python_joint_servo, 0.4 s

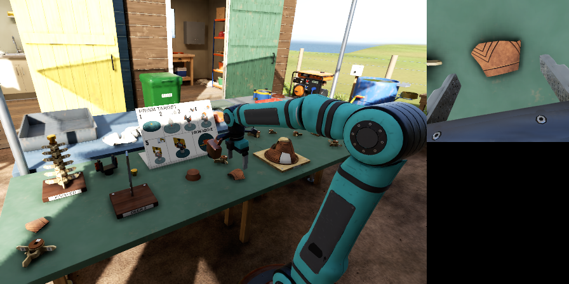R joints 17 -13 121 -8 72 -91, 484 -161 83, -3 -13 -99, -97 23 0, 99. Base. Camera -80 592 599, 63 -66 -41, -71 -70 3
arm.servo_j([0.297, -0.225, 2.106, -0.141, 1.250, -1.592])
arm.gripper.move(0.099)
base.move(0.000, 0.000, 0.000)

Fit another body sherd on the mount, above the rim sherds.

arm.servo_j([0.269, -0.196, 2.186, -0.121, 1.151, -1.559])
